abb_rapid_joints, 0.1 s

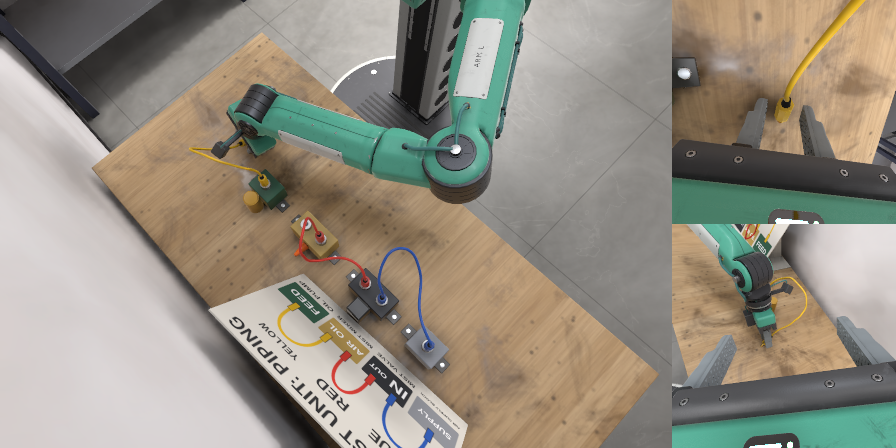R joints 54 39 -25 139 -110 82 -2, 479 -99 1181, 53 70 -48, 84 -37 39, 110. L joints 84 34 -98 105 -96 55 -117, 571 34 887, 11 -41 -91, -16 -91 39, 36. Torso joints 620. Base. Camera 734 588 1797, -18 -28 -94, -72 69 -7
T_ROB_R: MoveAbsJ [54.3,38.6,-24.6,138.6,-109.7,82.3,-2.5], vmax, fine, tool0;
T_ROB_R: g_MoveTo 110.0;
T_ROB_L: MoveAbsJ [84.2,34.2,-98.0,104.9,-96.3,55.4,-116.7], vmax, fine, tool0;
T_ROB_L: g_MoveTo 36.0;
Set_torso [620.0];
Set_base [0.0,0.0,0.0];

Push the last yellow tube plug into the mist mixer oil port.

T_ROB_L: g_MoveTo 0.0;
